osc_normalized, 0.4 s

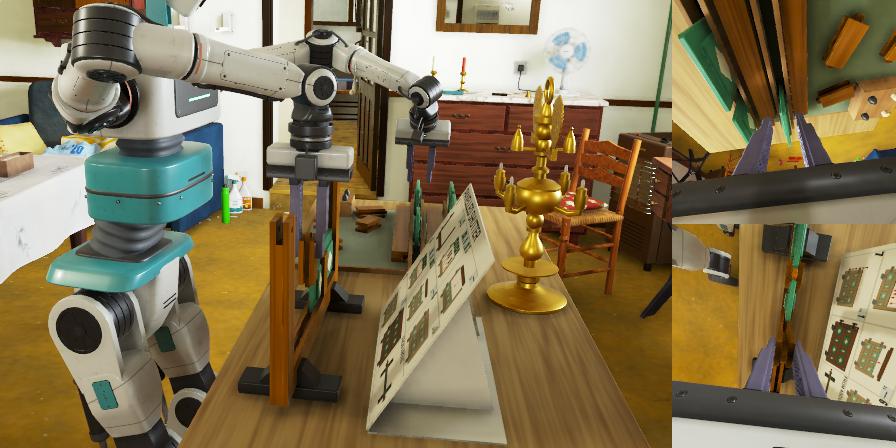R 447 -268 178, 0 0 -100, 100 8 0, 25. L 541 463 146, -6 48 -87, -99 -11 1, 36. Base. Camera 725 -1309 546, -21 93 -29, 97 23 3

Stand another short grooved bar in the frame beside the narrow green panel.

[-0.007, 0.061, -0.238, 0.000, 0.000, 0.000, 0.99, -0.004, 0.054, -0.066, 0.015, 0.010, -0.008, 0.44, 0.000, 0.000, 0.000]
